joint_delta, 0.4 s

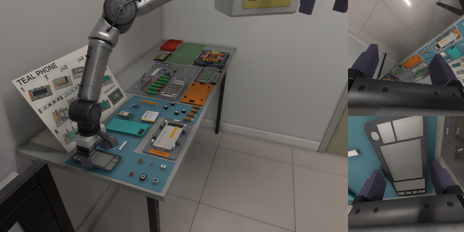R joints 53 69 -112 50 125 -40 92, 334 -713 828, 0 0 -100, 82 -57 0, 84. L joints 99 8 -82 96 100 -99 90, 444 -66 1290, 0 0 -100, 0 -100 0, 94. Torso joints 491. Base. Camera 1007 -599 1413, -80 20 -56, 24 97 0

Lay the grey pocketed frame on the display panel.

R486489507483512501488500 B500500500
